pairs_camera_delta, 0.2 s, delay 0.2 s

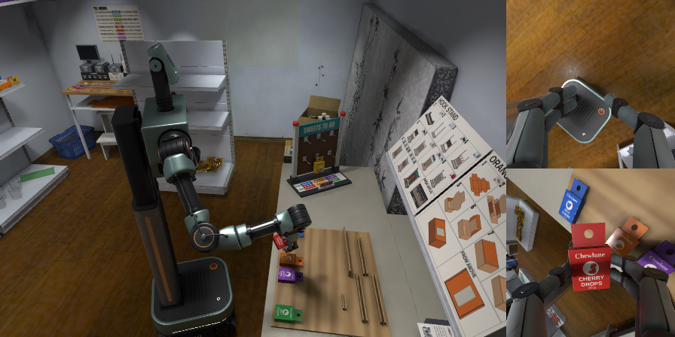R 121 281 1295, -14 50 85, 45 80 -40, 50, tips 0 -34 145, 12 33 146, -12 33 146. L -395 104 1888, -33 75 57, 70 -22 68, 39, tips 0 29 146, 12 -28 146, -12 -28 147. Base. Camera 1878, -3 -84 -55

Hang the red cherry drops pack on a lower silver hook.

R: position x=+2 y=+0 z=+2 rotation rx=-0.1 ry=-0.1 rz=+0.2 grip=-15 thumb thumb_x=+0 thumb_y=+17 thumb_z=-4 index index_x=+0 index_y=-12 index_z=-2 middle middle_x=+0 middle_y=-12 middle_z=-2 | L: position x=+2 y=+0 z=+1 rotation rx=-0.1 ry=+0.0 rz=+0.1 grip=+1 index index_x=+0 index_y=+0 index_z=+0 middle middle_x=+0 middle_y=+0 middle_z=+0 | base forward=+90 left=+46 turn_left=-0.1
